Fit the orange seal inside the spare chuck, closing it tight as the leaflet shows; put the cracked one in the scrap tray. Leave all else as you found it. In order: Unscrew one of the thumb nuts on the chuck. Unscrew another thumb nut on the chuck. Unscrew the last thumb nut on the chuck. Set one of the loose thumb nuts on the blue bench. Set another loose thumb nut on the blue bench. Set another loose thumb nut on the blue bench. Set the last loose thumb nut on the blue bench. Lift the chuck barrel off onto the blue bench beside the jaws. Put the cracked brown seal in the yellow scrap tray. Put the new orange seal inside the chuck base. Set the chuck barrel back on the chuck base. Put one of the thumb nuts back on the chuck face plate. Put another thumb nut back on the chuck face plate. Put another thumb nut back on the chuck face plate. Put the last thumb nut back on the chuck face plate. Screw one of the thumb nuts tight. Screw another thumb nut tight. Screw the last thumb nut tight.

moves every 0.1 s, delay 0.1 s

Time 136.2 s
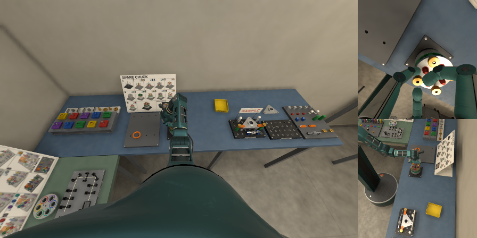C554 R487677363500600500599500514010t500500653i517510613m483510613e505622300 E508554

R503500486
R504502484499500499500t500505498
R506501486t500507497
R503500484t500508496
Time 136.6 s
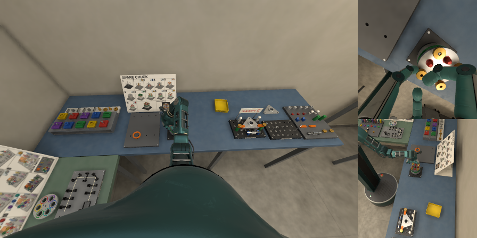C554 R488677358500600500599500514014t500494655i517510613m483510613e506627295 E508554

R495499485t500508496
R483499503
R477499524t500499500
R491499531
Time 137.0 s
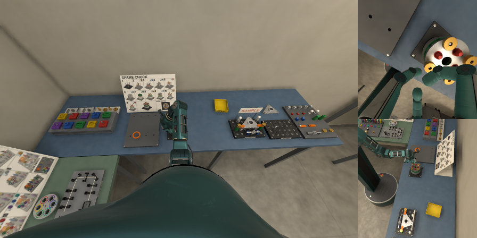C554 R485677354500600500599500514012t500503651i517510613m483510613e503630291 E508554

R511501525t500497501
R519501508
R515500492
R507500485
